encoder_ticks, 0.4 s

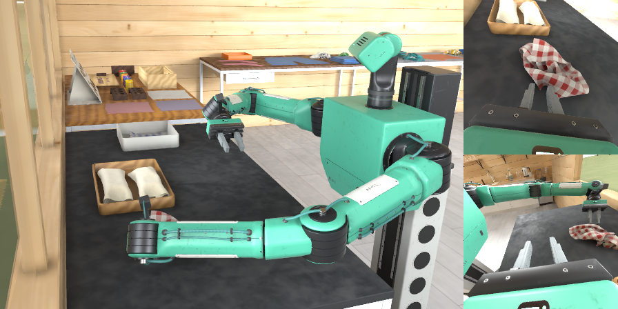R joints 81 72 -74 125 -36 45 -56, 452 -150 194, 1 94 -34, 100 -1 0, 38. L joints 81 22 -84 46 139 -84 90, 737 86 32, -27 -79 -55, -95 32 0, 25. Torso joints 493. Base. Camera 921 1135 649, -32 -89 -33, -94 33 2
2975,2869,1203,3475,1636,2563,1409,38,2971,2300,1095,2576,3625,1097,3069,25,493,0,0,2048

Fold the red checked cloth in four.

2975,2869,1203,3476,1636,2563,1409,38,2959,2296,1096,2594,3618,1119,3076,25,493,0,0,2048
